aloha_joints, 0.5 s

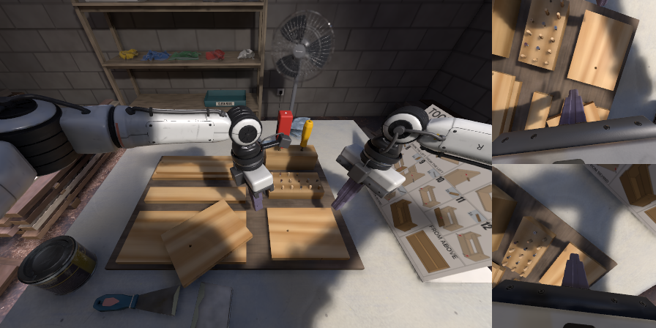R joints 91 57 -97 101 -84 77 103, 461 -260 85, -1 16 -99, -87 -48 -7, 0. L joints 92 12 -100 85 96 -73 7, 460 -33 84, -1 -15 -99, -91 -41 7, 0. Torso joints 313. Base. Head 0 43. Camera 153 -1 527, 73 0 -68, 0 -100 0
[1.610, 0.202, -1.741, 1.489, 1.676, -1.271, 0.124, 0.00, 1.580, 1.003, -1.697, 1.765, -1.465, 1.350, 1.801, 0.00, 0.313, 0.000, 0.000, 0.000, -0.001, 0.749]

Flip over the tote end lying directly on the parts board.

[1.605, 0.186, -1.738, 1.465, 1.668, -1.266, 0.126, 0.00, 1.570, 1.078, -1.692, 1.748, -1.466, 1.352, 1.783, 0.00, 0.313, 0.000, 0.000, 0.000, 0.002, 0.749]
